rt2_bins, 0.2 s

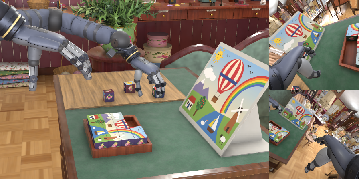R 444 -195 313, 20 6 -98, 93 32 21, 96, tips 15 -12 123, 21 106 124, 4 106 125, -13 107 122, -28 104 102. L 619 327 90, 14 -7 -99, -90 40 -16, 60, tips 15 -9 124, 24 -84 125, 6 -85 126, -10 -40 66, -21 -39 59. Camera 670 -951 578, -8 93 -35, 100 9 2

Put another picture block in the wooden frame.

0 128 128 128 128 128 128 0 128 128 128 128 128 128 128 128 128 128 128 128 128 128 128 135 168 128 131 137 173 94 128 128 128 128 128 128 128 128 128 128 128 128 128 128 128
